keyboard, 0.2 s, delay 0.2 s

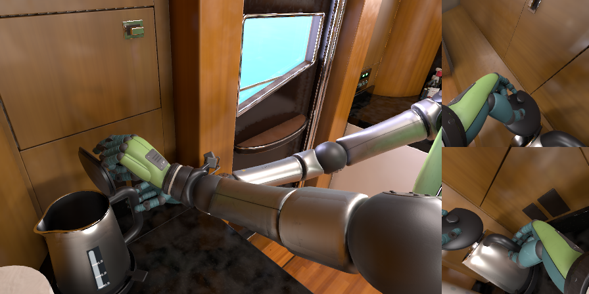R -183 497 531, -68 8 -73, -73 1 69, 17, tips 15 32 124, 20 63 125, 4 64 124, -13 64 121, -28 62 109. L -212 345 484, -90 40 18, 37 91 -18, 25, tips 15 -19 124, 15 -75 125, 6 -44 74, -10 -41 64, -21 -39 59. Camera 640, 2 53 85, 100 -4 0

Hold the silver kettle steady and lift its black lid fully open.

R> x13 thumb -1 -28 12 index 0 15 5 middle 0 6 3 ring -2 5 2 L> d5 r2 w2 x1
